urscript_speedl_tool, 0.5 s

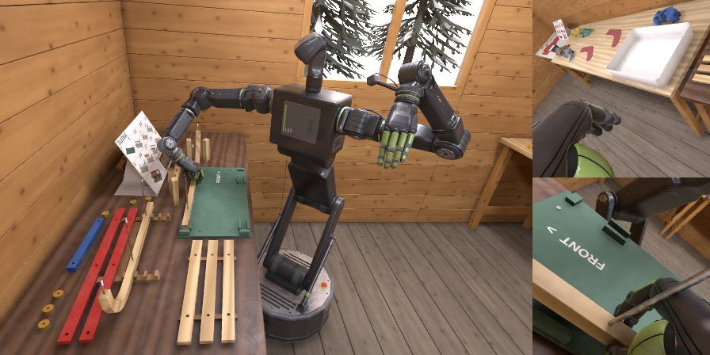R -288 782 1331, 0 100 3, 100 -1 10, 17, tips 16 32 124, 24 64 125, 7 64 125, -10 43 56, -22 41 51. L 347 343 794, 0 100 -1, 42 1 91, 96, tips 15 12 123, 21 -106 124, 4 -106 125, -13 -107 122, -28 -104 102. Base. Camera 831, 4 48 87, 100 -7 0

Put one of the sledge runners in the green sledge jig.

speedl(in_tool([-0.008, 0.000, 0.011, -0.02, -0.03, 0.00]), a=5) # right
rq_move(250) # right
set_thumb([0.000, 0.000, 0.000]) # right
set_index([0.000, 0.000, 0.000]) # right
set_middle([0.000, 0.000, 0.000]) # right
set_ring([0.000, 0.000, 0.000]) # right
set_little([0.000, 0.000, 0.000]) # right
speedl(in_tool([0.000, 0.000, 0.000, 0.00, 0.00, 0.00]), a=5) # left
rq_move(0) # left
set_thumb([0.000, 0.000, 0.000]) # left
set_index([0.000, 0.000, 0.000]) # left
set_middle([0.000, 0.000, 0.000]) # left
set_ring([0.000, 0.000, 0.000]) # left
set_little([0.000, 0.000, 0.000]) # left
set_base([0.000, 0.000, 0.000])
